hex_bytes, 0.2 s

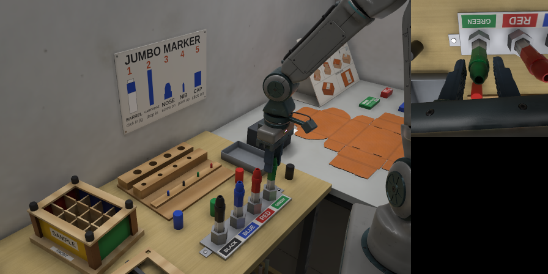R 176 544 820, 0 100 0, -61 0 -79, 33. Camera 652, 0 49 87, 100 0 0

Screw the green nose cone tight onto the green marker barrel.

800800800800800800CE5
